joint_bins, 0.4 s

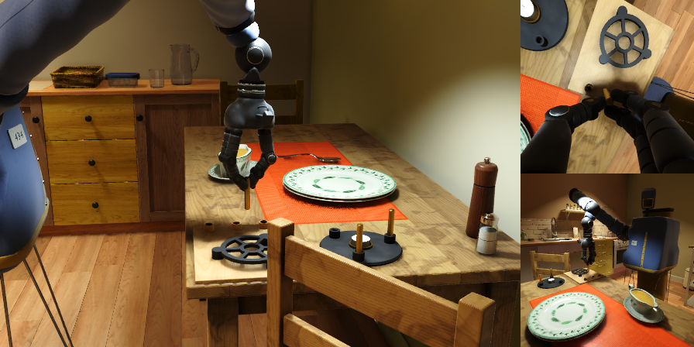R joints 130 26 -120 119 -70 30 -18, 626 -103 879, -7 -9 -99, -96 -27 9, 0, tips 0 -12 176, 15 14 179, -15 5 176. Torso joints 455. Base. Camera 430 -1298 1254, 18 94 -29, 98 -18 1

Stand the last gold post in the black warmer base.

124 120 111 86 121 133 88 0 128 128 128 128 128 128 128 128 128 128 128 128 128
